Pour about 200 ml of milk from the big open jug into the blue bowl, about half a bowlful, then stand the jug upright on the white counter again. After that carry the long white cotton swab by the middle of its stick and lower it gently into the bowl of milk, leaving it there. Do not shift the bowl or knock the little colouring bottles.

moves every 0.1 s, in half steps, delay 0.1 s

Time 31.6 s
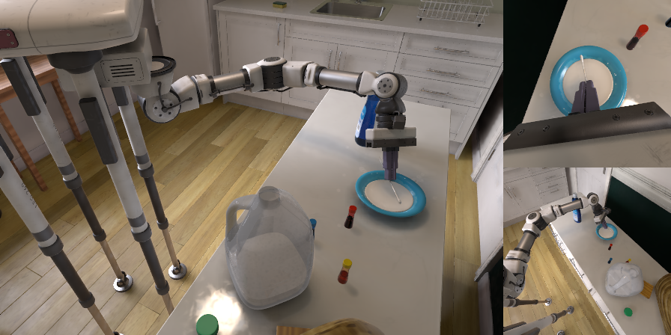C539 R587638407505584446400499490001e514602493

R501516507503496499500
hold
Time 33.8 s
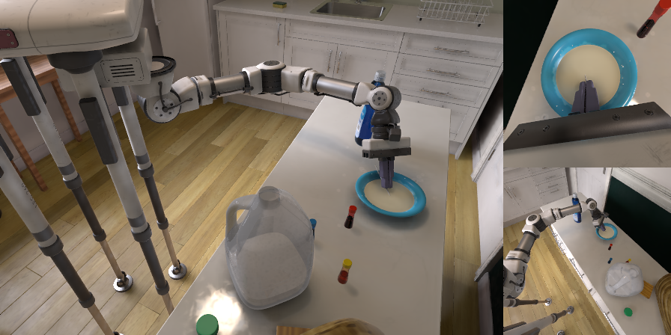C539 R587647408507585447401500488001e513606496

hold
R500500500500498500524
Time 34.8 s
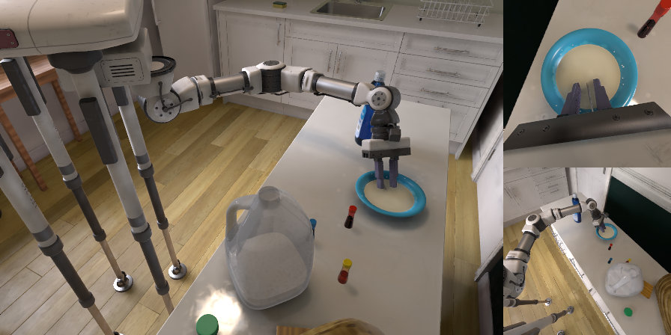C539 R587647408507585447401500487024e513606496

R500490500
R498478499
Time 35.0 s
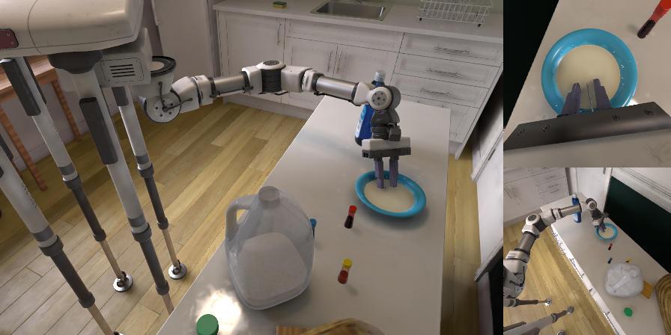C539 R587646408507585447401500487024e513605496

R496466500
R491448501496500500500
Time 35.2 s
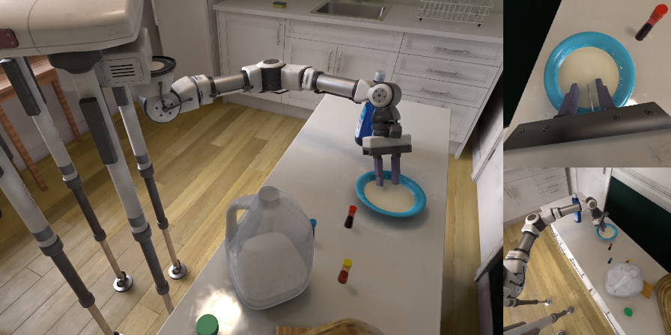C539 R587643408507585447401500487038e513604496

R483434504492500499500
R471426508487500499500
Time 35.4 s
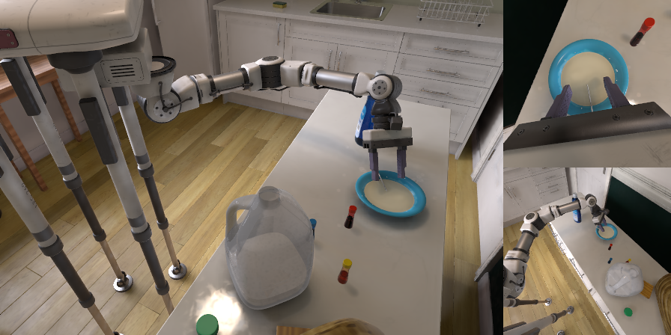C539 R586637408507584445401500487059e513602497

R461424510483502500500
R455434510481502499500
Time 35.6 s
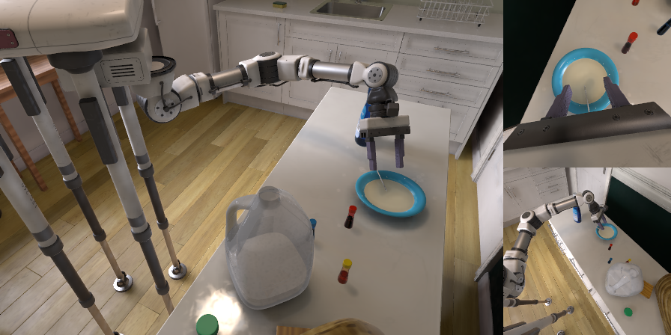C539 R582629409508581441401500487059e511600500

R455448510481500499500
R465466507486500498500
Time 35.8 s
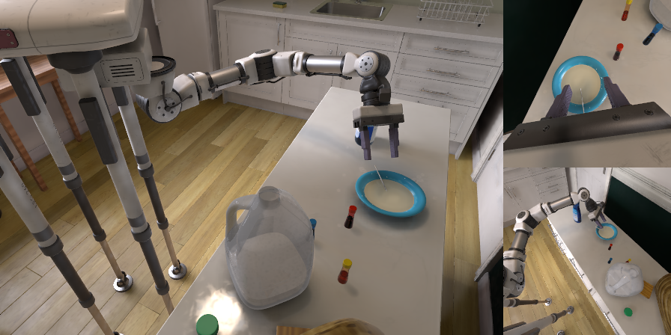C539 R577622410508576436401500487059e508600505

R478480506490500498500
R490492503
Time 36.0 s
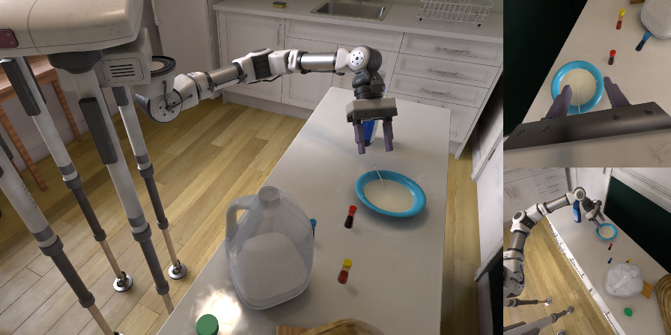C539 R574619411509573432401500487059e506601510

hold
hold
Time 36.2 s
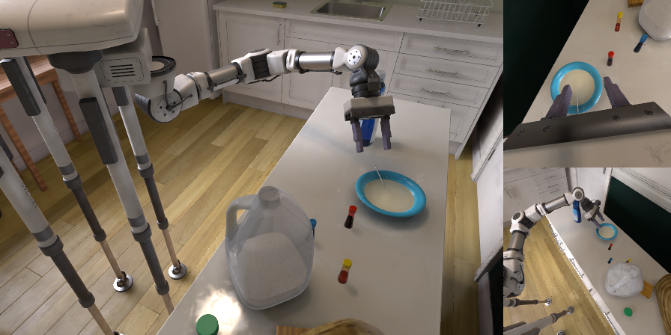C539 R573618411509572431401500487059e505601511

hold
hold
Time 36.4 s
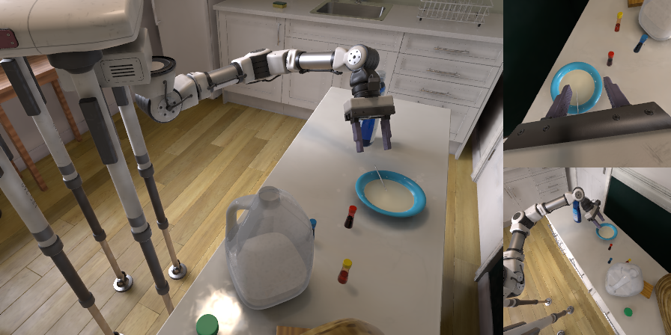C539 R573618411509572431401500487059e505601511

hold
hold
